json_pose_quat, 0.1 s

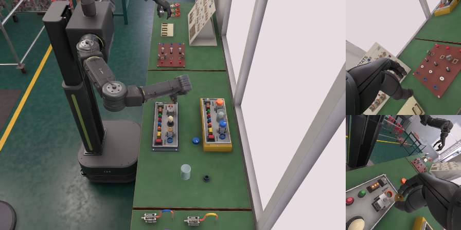R 457 -278 99, 1 0 -100, -26 97 0, 17, tips 13 21 105, 21 51 106, 6 51 106, -8 36 47, -18 35 43. L 393 358 191, 0 0 -100, -97 26 0, 36, tips 13 -15 105, 20 -64 106, 6 -64 105, -9 -34 55, -18 -33 50. Base. Camera 448 -1297 1090, 0 68 -74, 100 0 1
{"right": {"position": [0.457, -0.278, 0.099], "rotation": [0.006, -0.131, 0.991, -0.002], "gripper": 0.017, "thumb": [0.013, 0.021, 0.105], "index": [0.021, 0.051, 0.106], "middle": [0.006, 0.051, 0.106], "ring": [-0.008, 0.036, 0.047], "little": [-0.018, 0.035, 0.043]}, "left": {"position": [0.393, 0.358, 0.191], "rotation": [0.000, 0.608, -0.794, 0.000], "gripper": 0.036, "thumb": [0.013, -0.015, 0.105], "index": [0.020, -0.064, 0.106], "middle": [0.006, -0.064, 0.105], "ring": [-0.009, -0.034, 0.055], "little": [-0.018, -0.033, 0.050]}, "base": [0.000, 0.000, 0.000]}

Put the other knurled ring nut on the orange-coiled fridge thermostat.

{"right": {"position": [0.440, -0.288, 0.083], "rotation": [0.001, -0.177, 0.984, -0.001], "gripper": 0.002, "thumb": [0.014, 0.035, 0.101], "index": [0.019, 0.044, 0.104], "middle": [0.005, 0.045, 0.104], "ring": [-0.009, 0.035, 0.047], "little": [-0.018, 0.034, 0.043]}, "left": {"rotation": [0.001, 0.609, -0.794, 0.000], "gripper": 0.037, "thumb": [0.012, -0.014, 0.105]}}
